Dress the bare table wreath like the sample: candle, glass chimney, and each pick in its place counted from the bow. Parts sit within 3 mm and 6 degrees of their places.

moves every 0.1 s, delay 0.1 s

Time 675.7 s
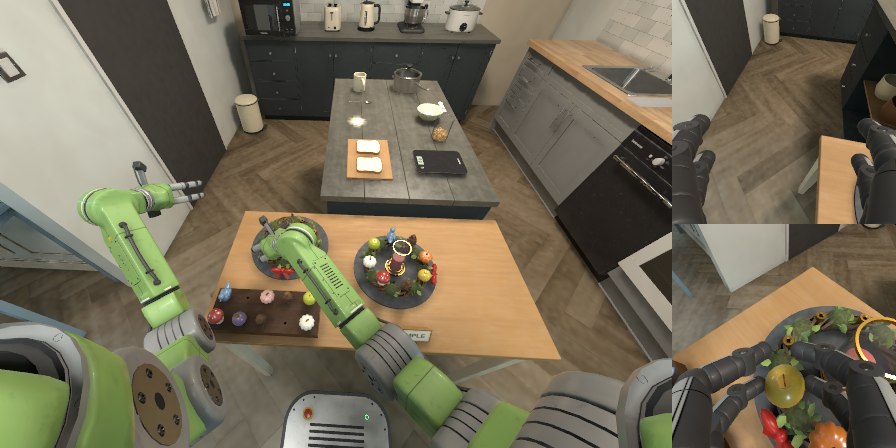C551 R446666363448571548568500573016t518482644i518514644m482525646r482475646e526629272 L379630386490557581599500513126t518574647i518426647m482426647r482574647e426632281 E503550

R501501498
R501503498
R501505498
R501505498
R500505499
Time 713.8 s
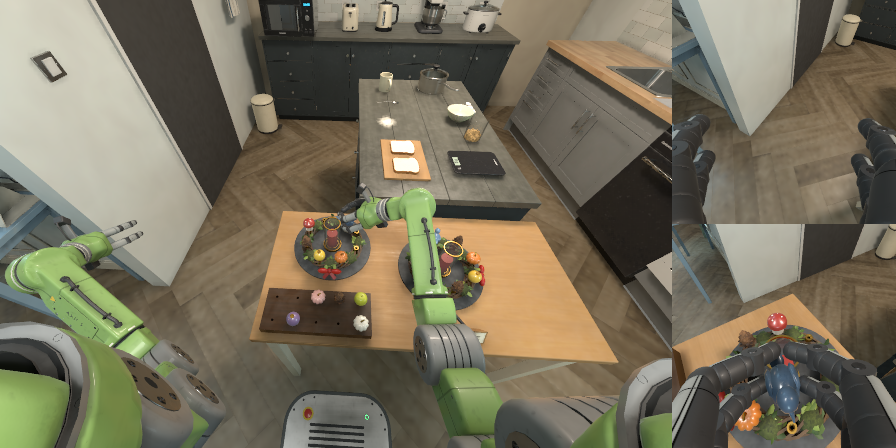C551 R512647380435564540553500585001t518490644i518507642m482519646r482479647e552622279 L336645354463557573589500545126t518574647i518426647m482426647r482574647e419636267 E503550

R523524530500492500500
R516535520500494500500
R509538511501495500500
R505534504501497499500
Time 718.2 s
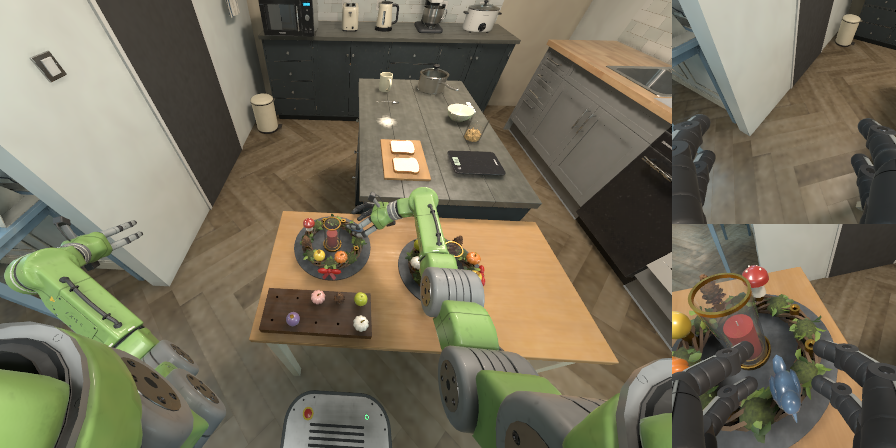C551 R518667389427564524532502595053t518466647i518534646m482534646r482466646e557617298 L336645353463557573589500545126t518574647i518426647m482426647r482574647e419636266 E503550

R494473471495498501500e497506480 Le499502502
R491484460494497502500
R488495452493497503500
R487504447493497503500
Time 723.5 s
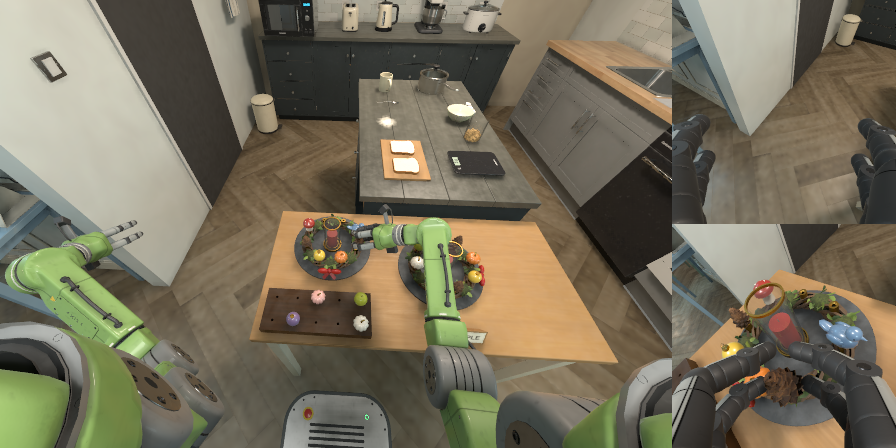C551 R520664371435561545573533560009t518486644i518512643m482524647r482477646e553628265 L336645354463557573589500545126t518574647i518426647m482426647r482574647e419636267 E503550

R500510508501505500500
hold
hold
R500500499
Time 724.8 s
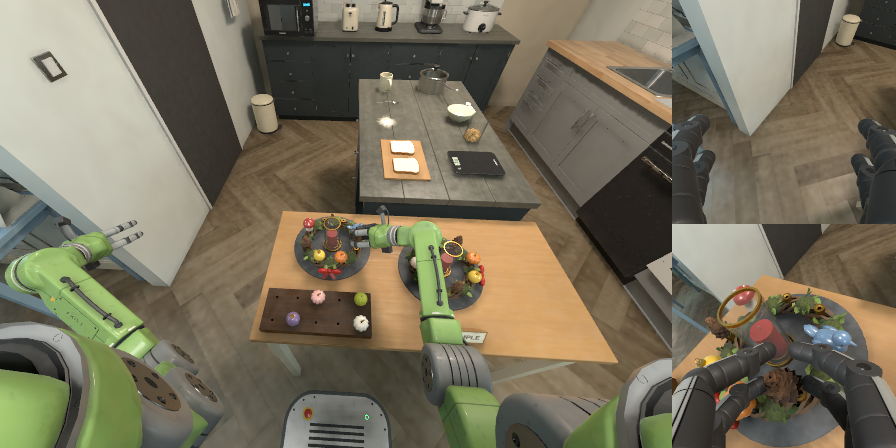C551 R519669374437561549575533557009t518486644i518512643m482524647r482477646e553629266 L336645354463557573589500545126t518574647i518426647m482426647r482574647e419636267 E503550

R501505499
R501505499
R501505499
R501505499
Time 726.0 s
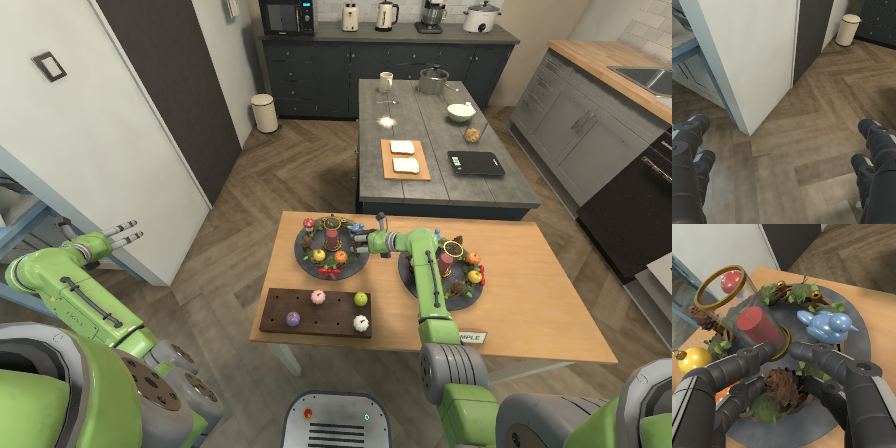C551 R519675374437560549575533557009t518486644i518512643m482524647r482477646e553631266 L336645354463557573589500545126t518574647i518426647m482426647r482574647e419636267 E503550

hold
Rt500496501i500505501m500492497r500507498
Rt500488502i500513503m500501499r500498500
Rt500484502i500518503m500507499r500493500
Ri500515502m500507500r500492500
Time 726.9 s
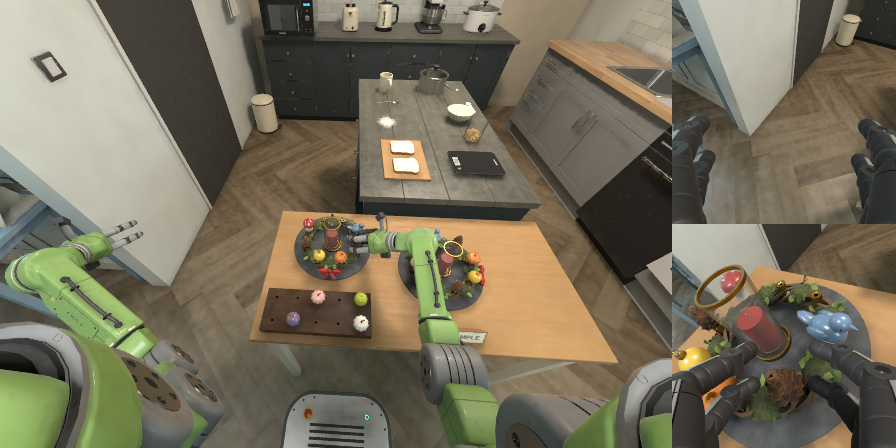C551 R519675374437561549575533557045t518470646i518531646m482531647r482469646e553631266 L336645354463557573589500545126t518574647i518426647m482426647r482574647e419636267 E503550

R502481499 L516494511499501499500t500489500i500512500m500512500r500488500
R505473499502503499500 L524495517499503499500t500491500i500511500m500511500r500489500
R513466502503505497500 L533497522499504499500t500494500i500511500m500511500r500490500
R521463503505507496500 L540499526498504500500t500495500i500504500m500504500r500496500
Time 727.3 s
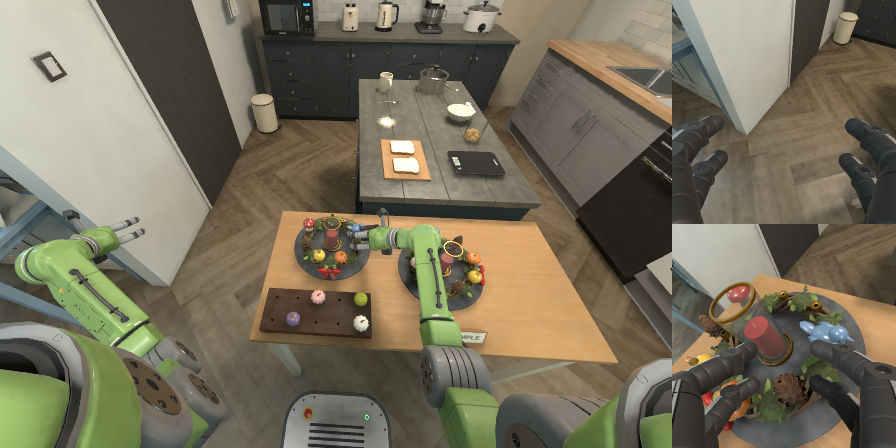C551 R521667374439560552578530555045t518470646i518531646m482532647r482469646e553629264 L344644359465559573590500543103t518560647i518441647m482441647r482559647e422636269 E503550

R529462505506508495500 L545501528498504500500t500495500i500504500m500504500r500496500
R534464507506509494500 L547503527498505499500t500502500i500505500m500505500r500494500
R537466508506509494500 L548504525498505499500t500492501i500521500m500521500r500479500
R537467508506509493500 L549505522498505499500t500499500i500501500m500501500r500499500
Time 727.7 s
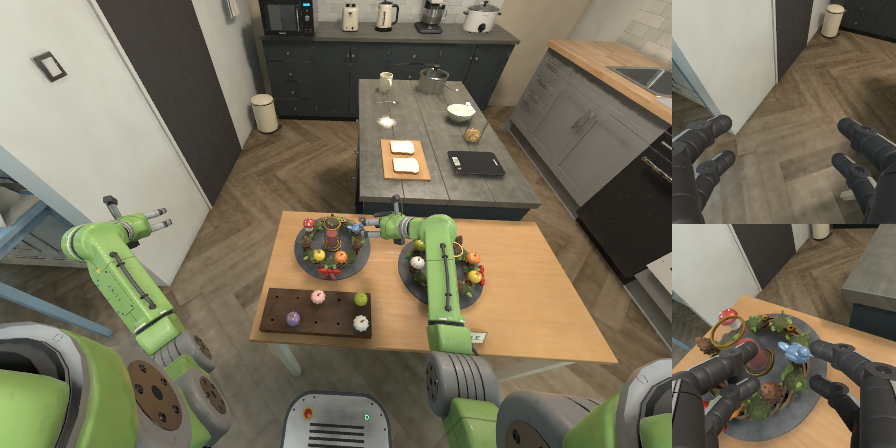C551 R533652377451560563586520547045t518470646i518531646m482532647r482469646e554626262 L362645371470561573593500537093t518557647i518448647m482448647r482552647e428637272 E503550

R537467508506510493500 L551505520498505499500t500493500i500505500m500505500r500495500
R536467507505510493500 L551504518498505499500t500501499i500490499m500490499r500510499
R534470506505509493500e502495502 L551505515498505499500e515506503
R529474506504507494500e504497506 L552505513498505499500e508504502
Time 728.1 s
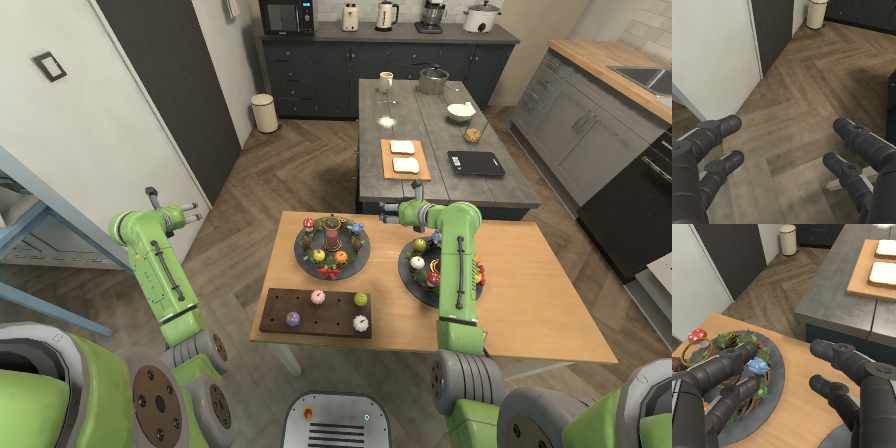C551 R548638381466559574593508537045t518470646i518531646m482532647r482469646e555623262 L383647379476564573595501531084t518552647i518451647m482451647r482549647e435639273 E503550

R523480505503506495500 L553506511498505499500e516504500
R517484504502504497500 L553504510498505499500i500499500m500499500r500501500e516502499
R510492501501503498500 L553505507498505499500e515502498
R504496499 L553505504498505499500e515502497
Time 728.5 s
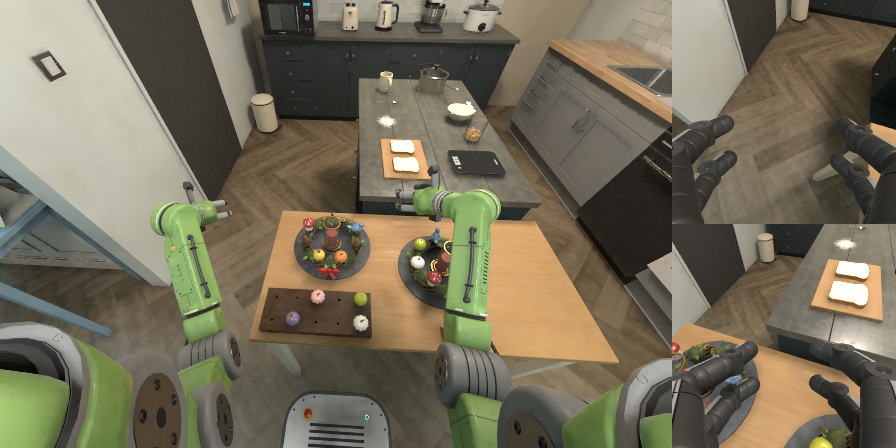C551 R557630383475558578595501530045t518470646i518531646m482532647r482469646e556622264 L405649384481566572597500525090t518553647i518447646m482447646r482553646e442639273 E503550

L553505502498505499500e514503496
R500499499 L554506499498506499500e514503496
L554506497498506499500e513502495
L553506495497505500500e513502494
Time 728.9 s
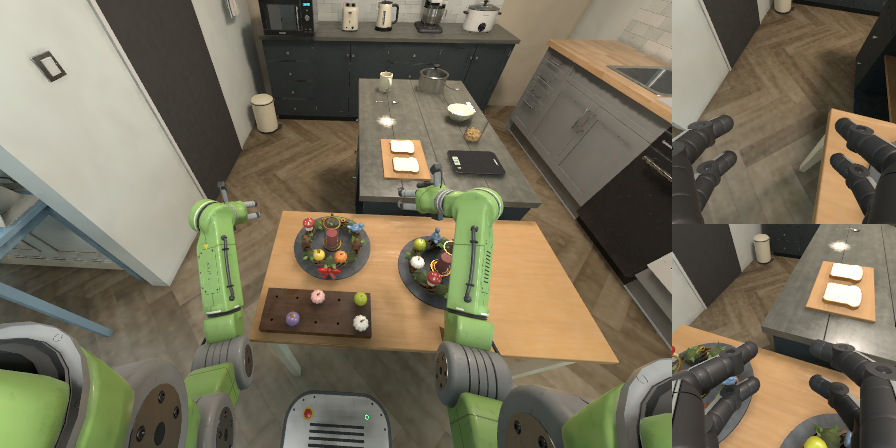C551 R558630383476558578596500529045t518470646i518531646m482532647r482469646e556622264 L427652385487569572598500517090t518553647i518447646m482447646r482553646e448641270 E503550

L553505493497505499500e512502494
L553505490498505499500e512502493
L552506487498506499500e511502491
L551506485497506500500e510502491
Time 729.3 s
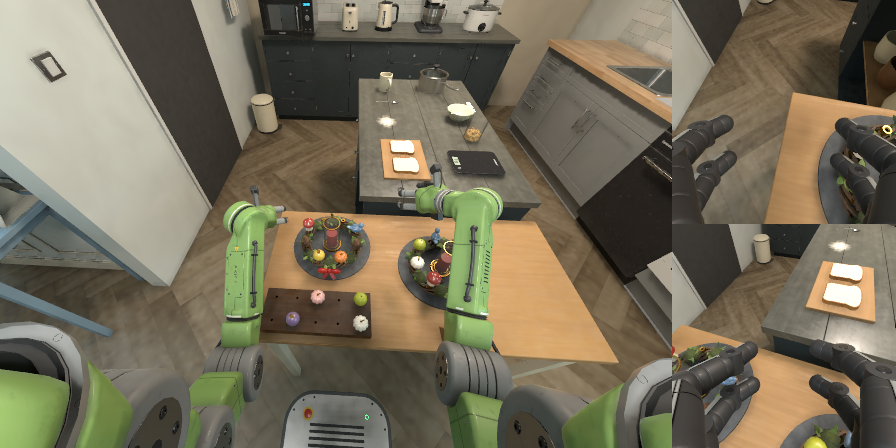C551 R558630383476558578596500529045t518470646i518531646m482532647r482469646e556622264 L450655381492571570599500511090t518553647i518447646m482447646r482553646e453642267 E503550

L550506482497506500500e509502491
L549506480497505499500e508502490
L548506478497505499500e507502490
L547506475497506499500e507502489
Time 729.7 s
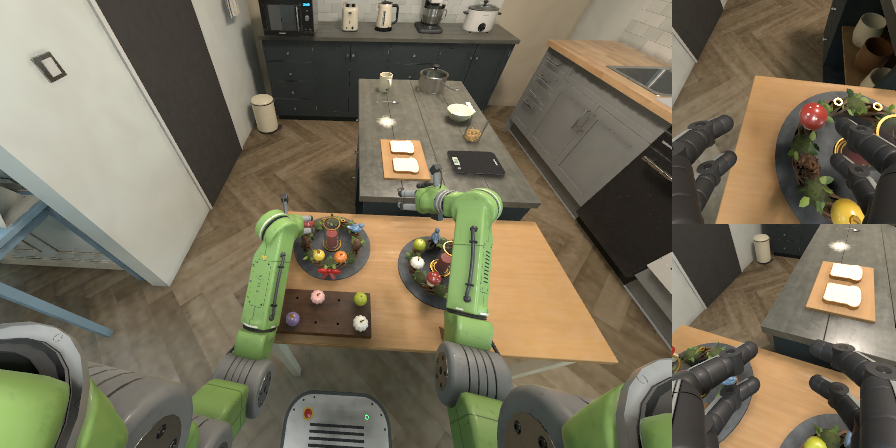C551 R558630383476558578596500529045t518470646i518531646m482532647r482469646e556622264 L471658374497574567600500503090t518553647i518447646m482447646r482553646e457643263 E503550

L546506473497506500500e506503489
L545507471497506500500
L543507468497506500500
L541506466497506499500
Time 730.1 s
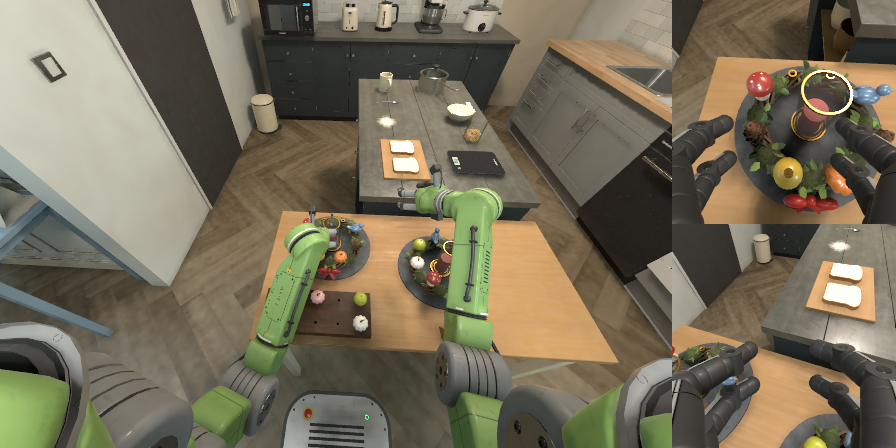C551 R558630383476558578596500529045t518470646i518531646m482532647r482469646e556622264 L490661363503577564600501495090t518553647i518447646m482447646r482553646e458644258 E503550

L539507464497506499500
L538507462497506500500
L536507460497506500500
L533507459497506500500
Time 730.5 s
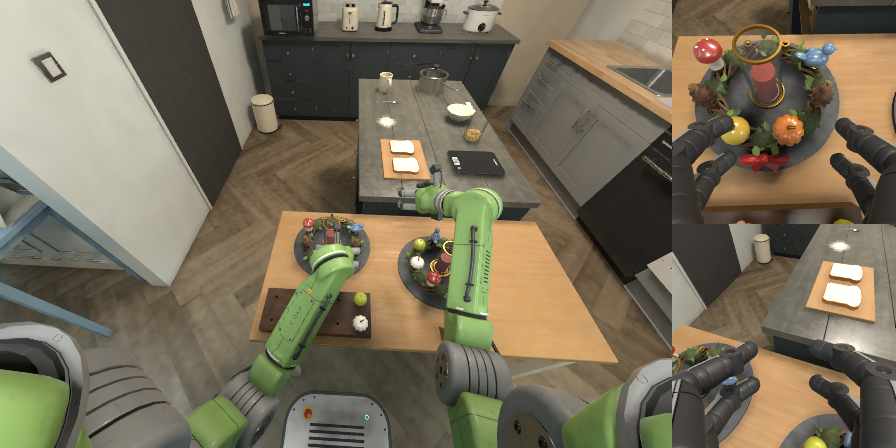C551 R558630383476558578596500529045t518470646i518531646m482532647r482469646e556622264 L507664347507579561599501487090t518553647i518447646m482447646r482553646e458644252 E503550

L529506461497506500500
L523506464497505500500
L517505470497504500500
L512504478498503500500
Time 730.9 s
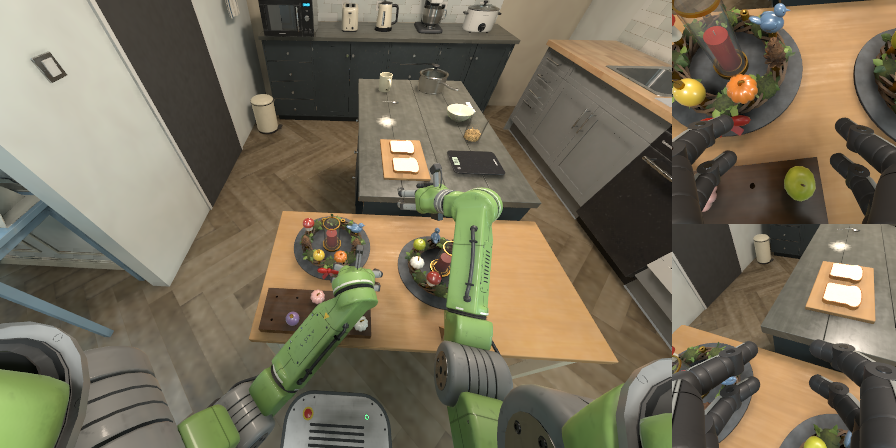C551 R557630383476558578596500529045t518470646i518531646m482532647r482469646e556622264 L518667332511581557598501480090t518553647i518447646m482447646r482553646e456644249 E503550

L507501487
L502500494
L500500498
hold
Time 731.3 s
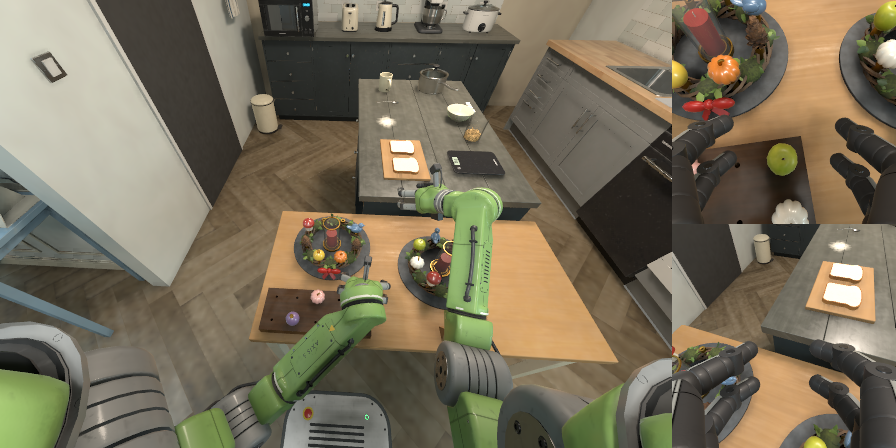C551 R558630383476558578596500529045t518470646i518531646m482532647r482469646e556622264 L521668327512582556597500478090t518553647i518447646m482447646r482553646e456644248 E503550

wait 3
R498499499 L498500500
hold
L498500499
hold
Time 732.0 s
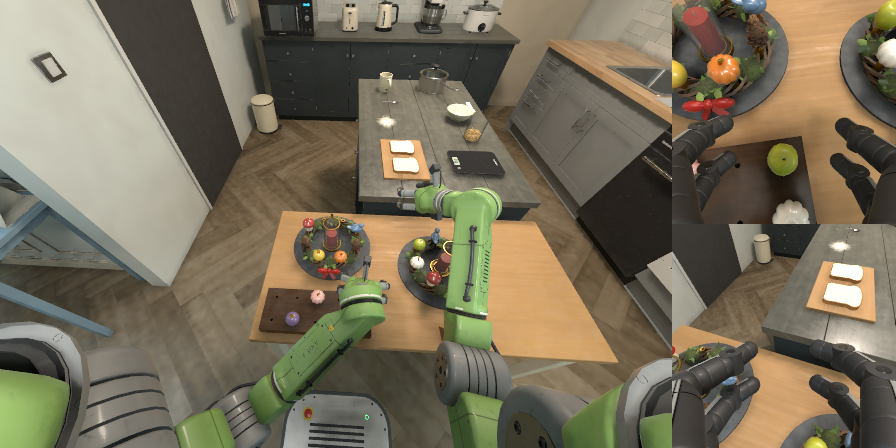C551 R557630383476558578596500529045t518470646i518531646m482532647r482469646e556622264 L520668327512582556597500478090t518553647i518447646m482447646r482553646e456644248 E503550

hold
L499509499t500497500i500503500m500503500r500497500
L499519499t500491500i500509500m500509500r500491500
L499526499t500488500i500513500m500513500r500487500
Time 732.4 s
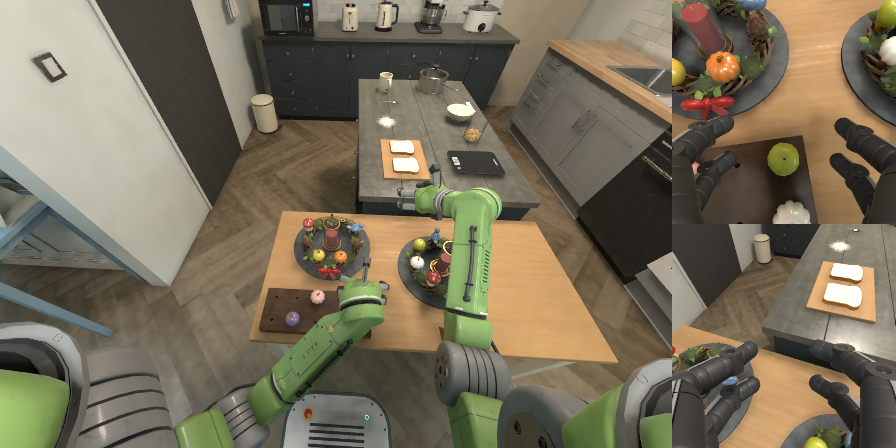C551 R557630383476558578596500529045t518470646i518531646m482532647r482469646e556622264 L520672327512582556597501478084t518550647i518450646m482450646r482550646e455645247 E503550

L499526499i500512500m500512500r500487500
L499520499t500495500i500512500m500512500r500488500
L500513499500501499500t500497500i500512500m500512500r500488500
L500506499t500495500i500512500m500512500r500488500
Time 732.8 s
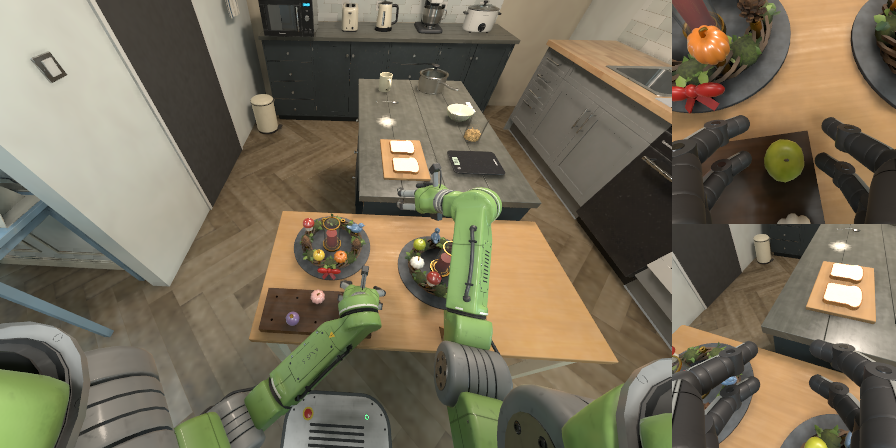C551 R557630383476558578596500529045t518470646i518531646m482532647r482469646e556622264 L520680327513582556597500477059t518540647i518465646m482465646r482535646e453646246 E503550

L499502499500500500500t500490500i500512500m500512500r500488500
Lt500488500i500512500m500512500r500488500
Lt500488500i500505500m500505500r500499500
Lt500488500i500505500m500499500r500501500
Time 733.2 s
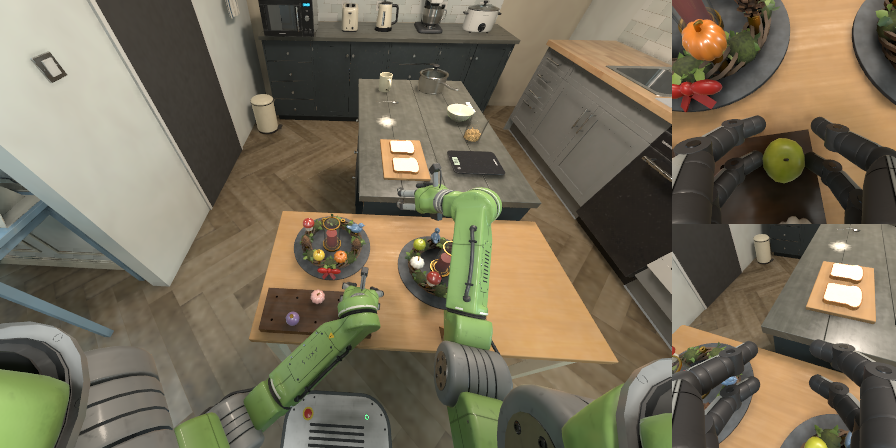C551 R557630383476558578596500529045t518470646i518531646m482532647r482469646e556622264 L520681327513582556597500477033t518527647i518478647m482473647r482527647e453646246 E503550

Lt500499499i500503499m500506498r500494498
Lt500499499i500508498m500511497r500488497
Lt500498498i500511496m500515496r500484496
Li500509497m500515496
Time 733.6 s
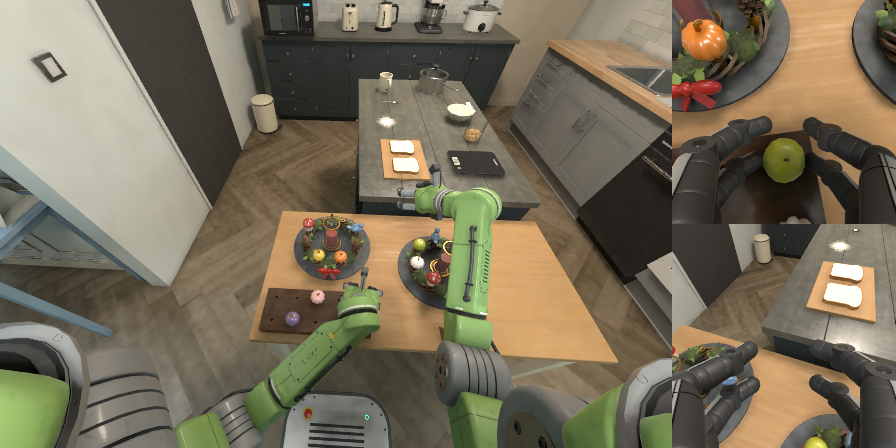C551 R557630383476558578596500529045t518470646i518531646m482532647r482469646e556622264 L520681327513582556597500477022t518523646i518485645m482474647r482526647e453646246 E503550

L500494499i500505498r500485496
L500487499
L499477501
L499470503
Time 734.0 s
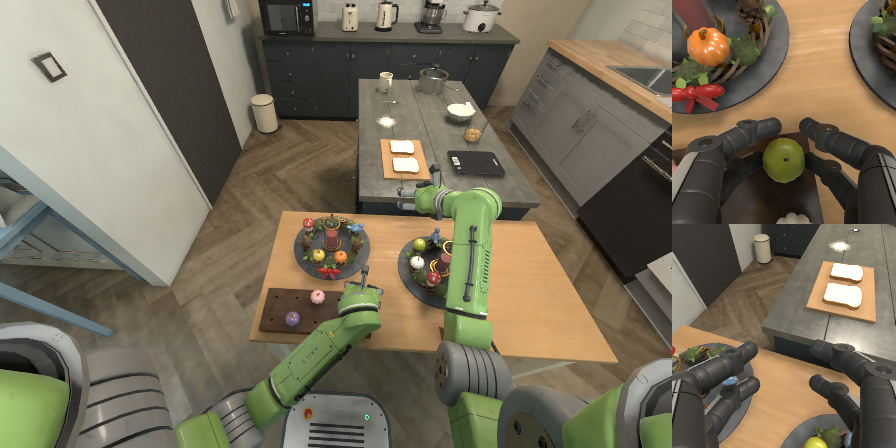C551 R557630383476558578596500529045t518470646i518531646m482532647r482469646e556622264 L520676328513582556597500477015t518520645i518490643m482474647r482526647e454645246 E503550

L498466513500501500500
Re500499500 L496467527500502500500e518498519
L493473541500503500500
L492479549500503500500
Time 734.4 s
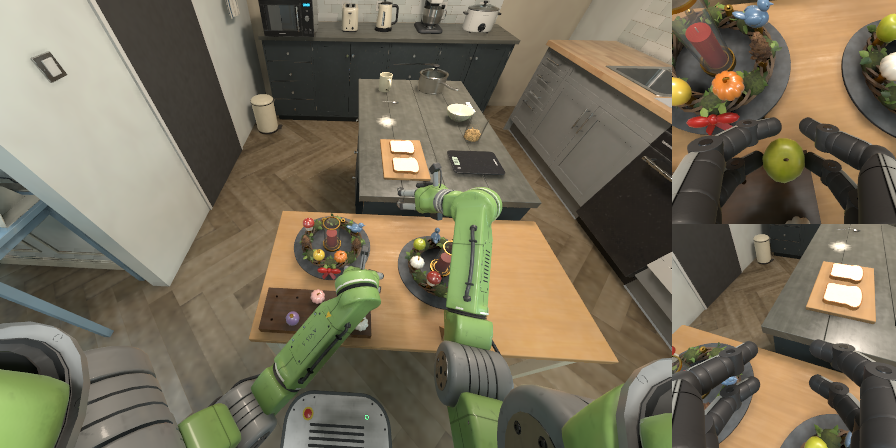C551 R557629383476558578596500529045t518470646i518531646m482532647r482469646e556621264 L519663338515582555597500475015t518520645i518490643m482474647r482526647e460643254 E503550

L492484552500503500500
L492486553500503500500
L491487554501503500500
L491488553501503500500
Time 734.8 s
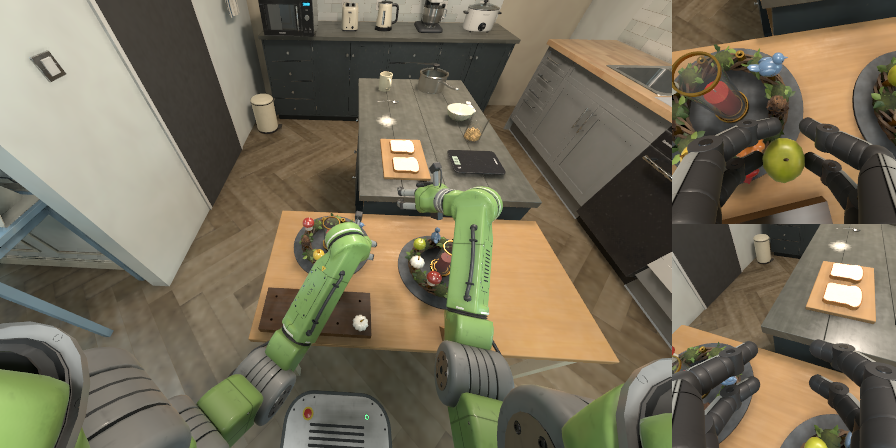C551 R557630383476558578596500529045t518470646i518531646m482532647r482469646e556621264 L516657360517582554596500470015t518520645i518490643m482474647r482526647e467639268 E503550

L491488553501503500500
L491488553500503500500
L492489554500503500500
L492490554501504500500
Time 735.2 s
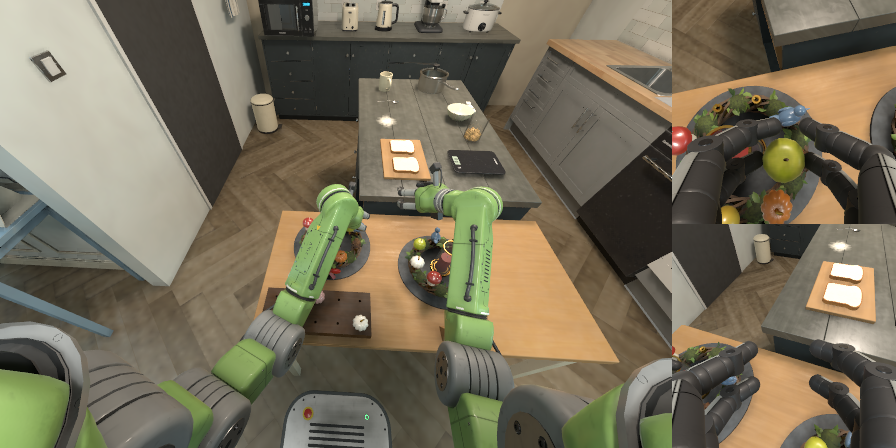C551 R557629383476558578596500529045t518470646i518531646m482532647r482469646e556621264 L512652383519583553594500466015t518520645i518490643m482474647r482526647e471630285 E503550

L492498551
L492509546501503499500
L494522535
L496530523501502500500
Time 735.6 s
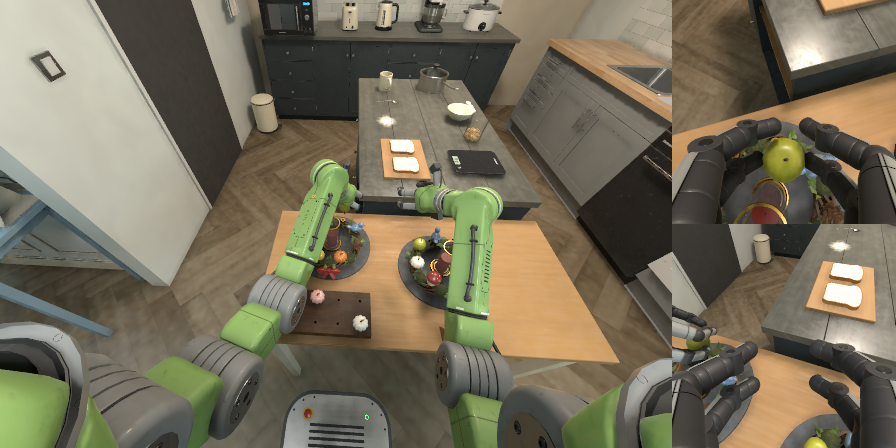C551 R557629383476558578596500529045t518470646i518531646m482532647r482469646e556621263 L509655402522582552593500462015t518520645i518490643m482474647r482526647e471622299 E503550

L498531511
L500525503501501500500
L501516499
hold
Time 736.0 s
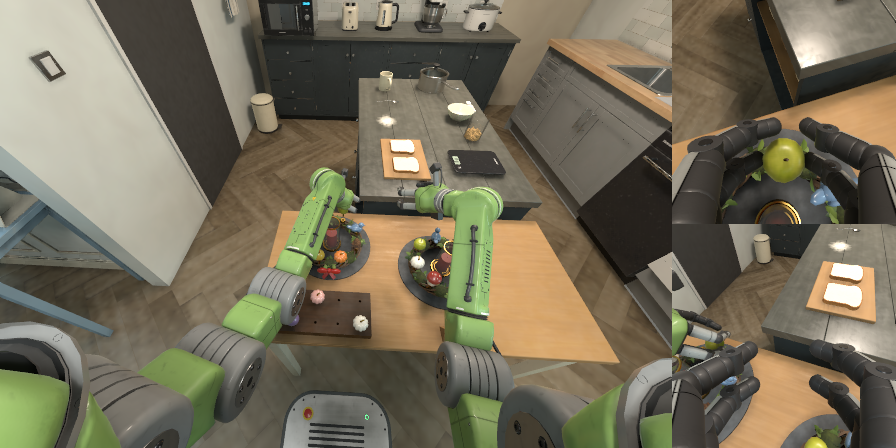C551 R557629383476558578596500529045t518470646i518531646m482532647r482469646e556621263 L509666406522582553592500461015t518520645i518490643m482474647r482526647e471623300 E503550

hold
hold
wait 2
L499500499
L500502499
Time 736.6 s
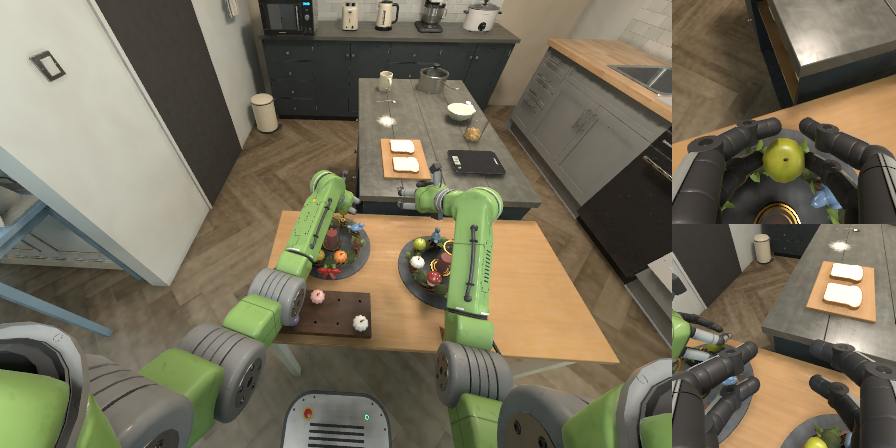C551 R557629383476558578596500529045t518470646i518531646m482532647r482469646e556621263 L509666406522582553592500461015t518520645i518490643m482474647r482526647e471623300 E503550

L500504499
L500505499
L499505499
L499505499
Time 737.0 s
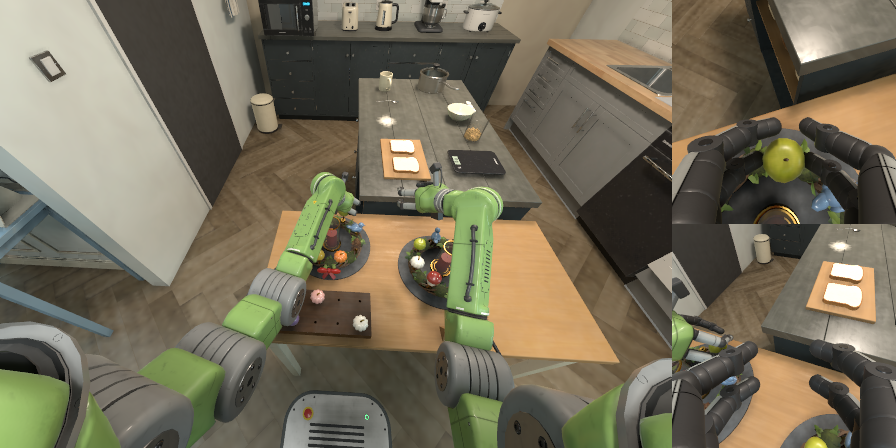C551 R557629383476558578596500529045t518470646i518531646m482532647r482469646e556621263 L509668406522582553592500461015t518520645i518490643m482474647r482526647e471623300 E503550

L499505499
L499505498
L499505498
L500505499
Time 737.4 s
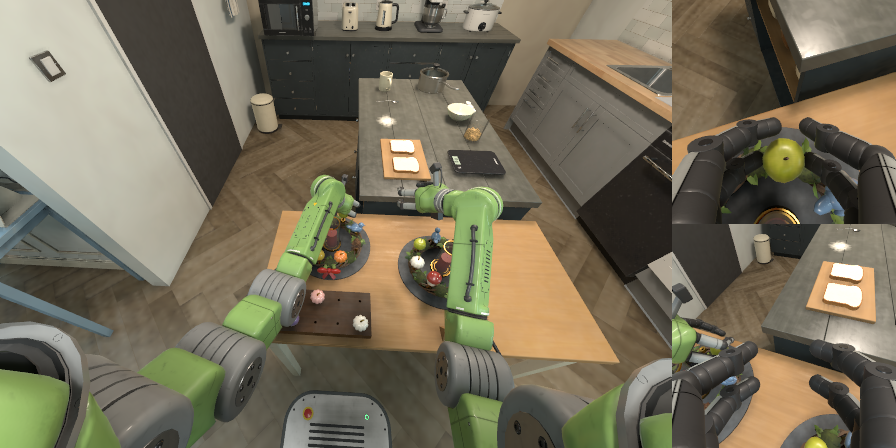C551 R557629383476558578596500529045t518470646i518531646m482532647r482469646e556621263 L509671406522582553592500461015t518520645i518490643m482474647r482526647e471624300 E503550

L500505499
L500505499
L499506499
L500505499
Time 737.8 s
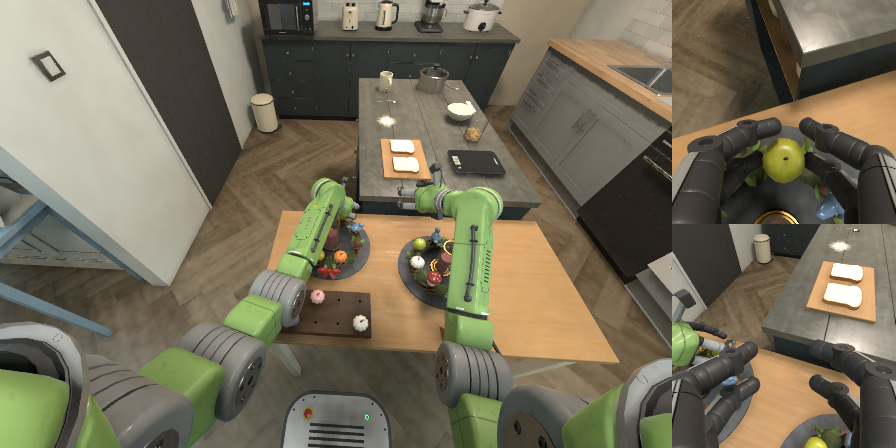C551 R557629383476558578596500529045t518470646i518531646m482532647r482469646e556621263 L509673406522582553592500461015t518520645i518490643m482474647r482525647e471624300 E503550

L500505499
L500503499
hold
R500500499
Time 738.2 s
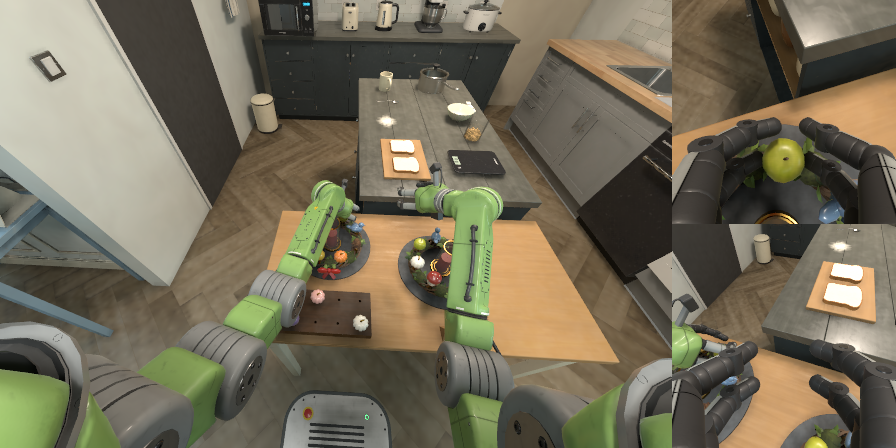C551 R557629383476558578596500529045t518470646i518531646m482532647r482469646e556621264 L509675406522582553592500461015t518520645i518490643m482474647r482525647e471624300 E503550

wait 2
Li500499500r500486496
L500500499501500499500t500504501i500493502m500508498r500492498
Lt500510501i500483503m500498499r500502499
Lt500513502i500478504m500492500r500508500
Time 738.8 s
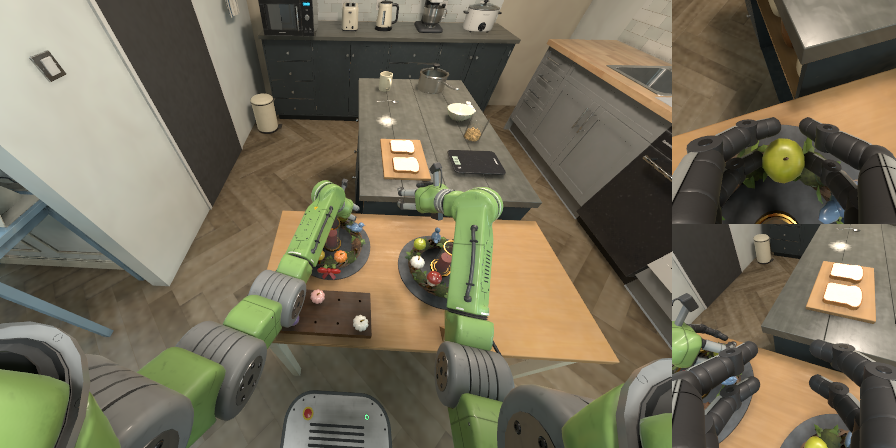C551 R557630383476558578596500529045t518470646i518531646m482532647r482469646e556621263 L509675406523582553592500461020t518523645i518486644m482473647r482525647e470625299 E503550

Li500482502m500492500r500510500
L499499499m500493500
Li500496500m500497500r500503500
hold
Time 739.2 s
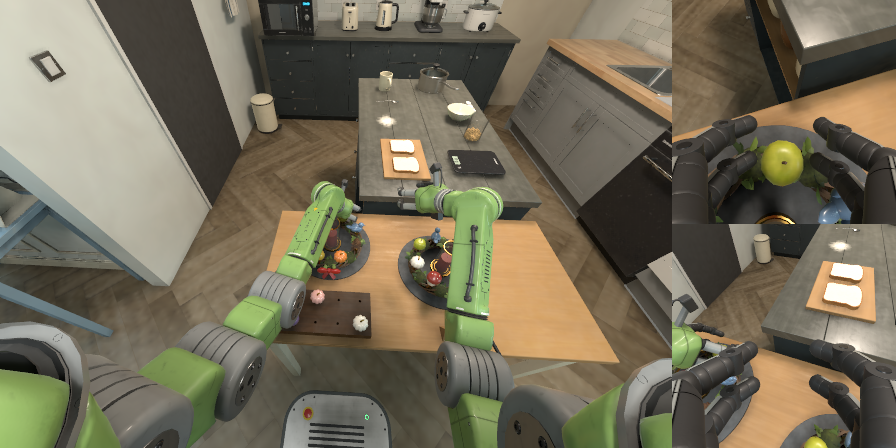C551 R557630383476558578596500529045t518470646i518531646m482532647r482469646e556621263 L509675406523582553592500461051t518534647i518466647m482465647r482535646e470625299 E503550

Lt500502500i500498500m500499500r500501500
L500493499t500507500i500493500m500494500r500507500
L500485498500501500500t500513500i500487500m500488500r500512500
L503475494500504500500t500516500i500484500m500484500r500516500
L506468488499507501500t500514500i500486500m500486500r500514500
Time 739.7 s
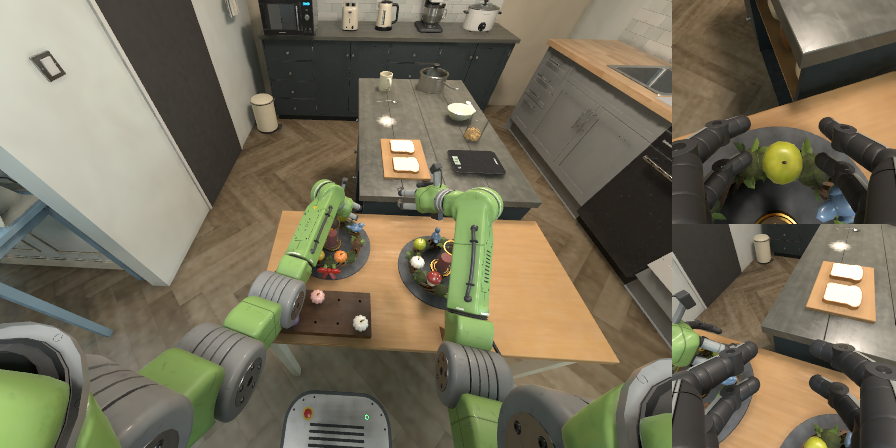C551 R557630383476558578596500529045t518470646i518531646m482532647r482469646e556621263 L510671406523582553592500460070t518544647i518457647m482457647r482543647e470625299 E503550

L513467477498511501500i500491500m500491500
L521474465498515501500
L526484456498517501500
L528491453497518502500
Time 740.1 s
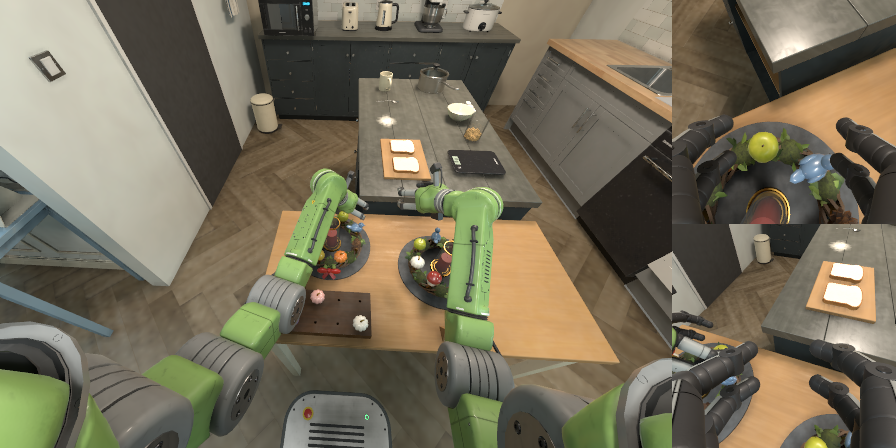C551 R557630383476558578596500529045t518470646i518531646m482532647r482469646e556621263 L516660395531583547583500445092t518554647i518446647m482446647r482554647e471626294 E503550

L528498451497518502500
L527501450497518502500
L523503448497518502500
L519503447497519502500
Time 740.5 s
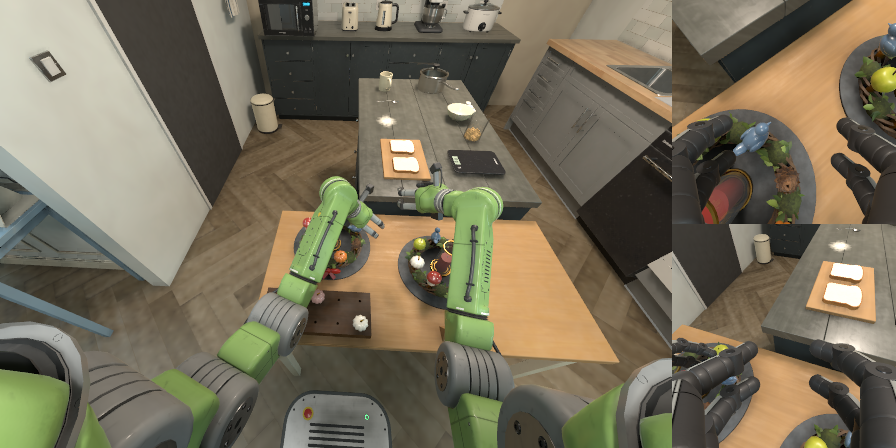C551 R557630383476558578596500529045t518470646i518531646m482532647r482469646e556621263 L528659374539585536567501426093t518555647i518446647m482446647r482554647e472630285 E503550

L513504445498519502500
L507503443498518502500
L501503443498518502500
L496503443498519502500
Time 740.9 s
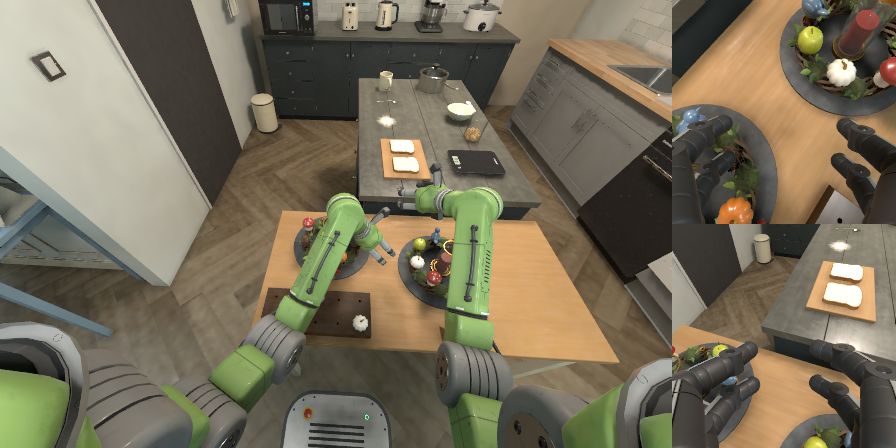C551 R557630383476558578596500529045t518470646i518531646m482532647r482469646e556621264 L533660352544587523546501411093t518555647i518446647m482446647r482554647e469634273 E503550

L491504444498519503500
L487504444498519503500
L484505444498518503500
R499499499 L483506446498518503500
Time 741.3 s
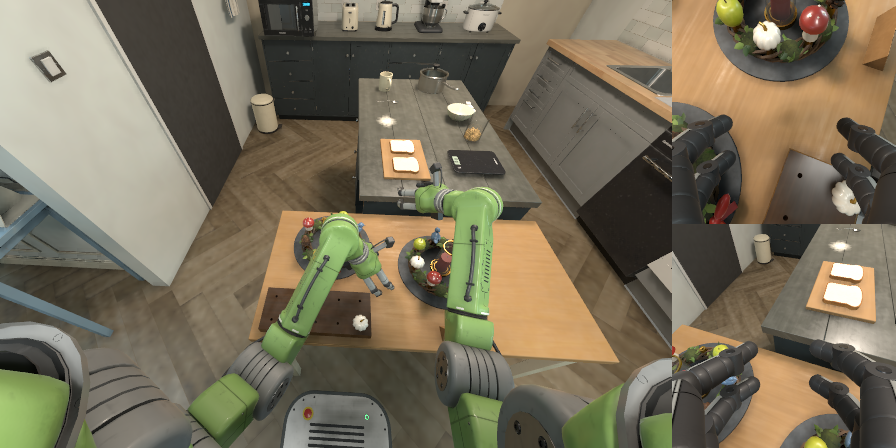C551 R557630383476558578596500529045t518470646i518531646m482532647r482469646e556621264 L529661329545589511521501402093t518555647i518446647m482446647r482554647e462637261 E503550

L484508451498517503500
L486510457498515502500
L490512469499511501500
L494513481499507501500
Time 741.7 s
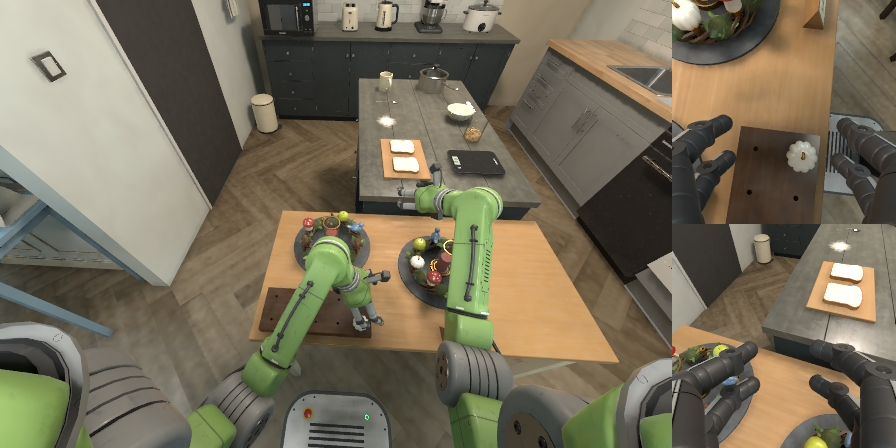C551 R557629383476558578596500529045t518470646i518531646m482532647r482469646e556621264 L523665310543590500499501400093t518555647i518446647m482446647r482554647e455638250 E503550

L497509491499504501500
L499504496
hold
hold
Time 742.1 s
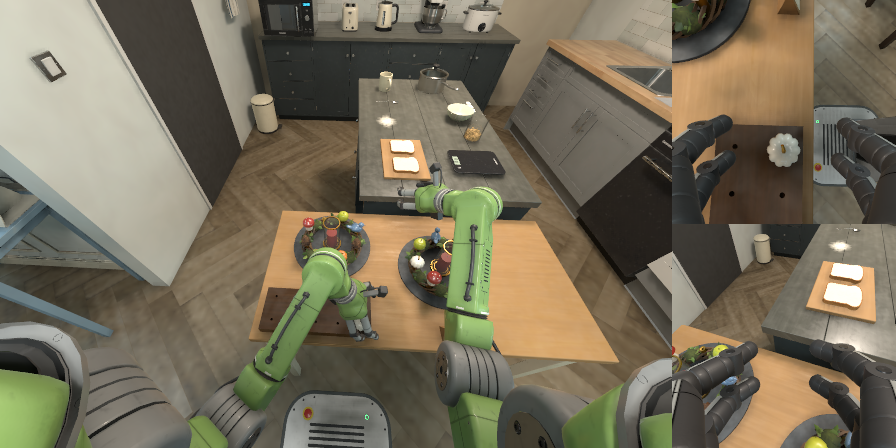C551 R557630383476558578596500529045t518470646i518531646m482532647r482469646e556621264 L522668306542591497494500400093t518555647i518446647m482446647r482554647e454639249 E503550

L501509499t500497500i500501500m500501500r500498500
L502519499t500491500i500507500m500507500r500493500
L501526500t500487500i500511500m500511500r500488500
L500527500i500511500m500511500r500488500
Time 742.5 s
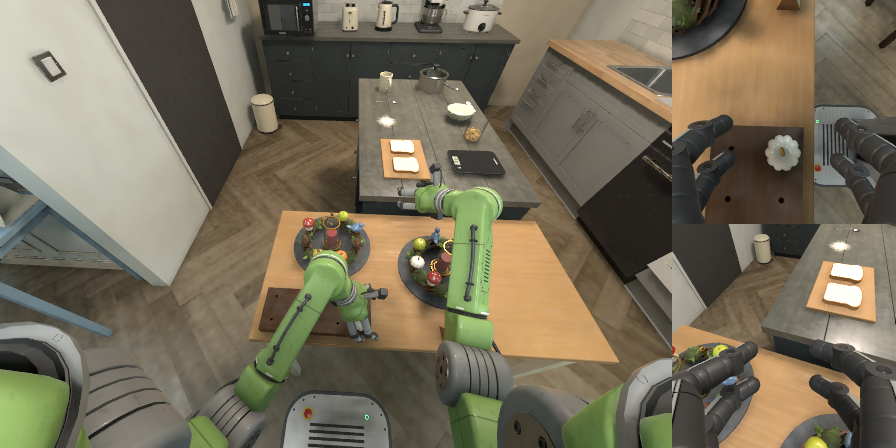C551 R557630383476558578596500529045t518470646i518531646m482532647r482469646e556621264 L523673306542591497494500400083t518549647i518450647m482450647r482550647e454640248 E503550

L500521499i500512500m500512500r500488500
L500513499t500497500i500512500m500512500r500488500
L500506499t500497500i500512500m500512500r500488500
Lt500493500i500512500m500512500r500488500
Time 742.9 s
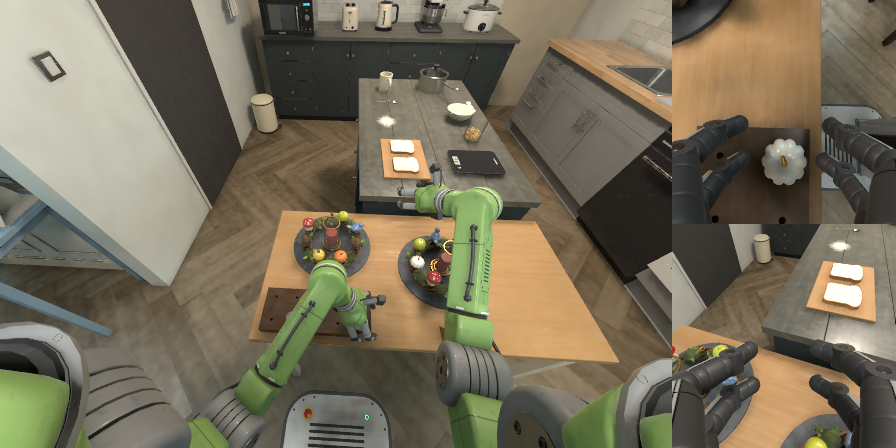C551 R557630383476558578596500529045t518470646i518531646m482532647r482469646e556621264 L523681306542591497494500400061t518541647i518464647m482464647r482535647e453642247 E503550

Lt500488500i500512500m500512500r500488500
Lt500488500i500511500m500511500r500490500
Lt500487500i500506500m500500499r500501500
Lt500499499i500502499m500505498r500496498
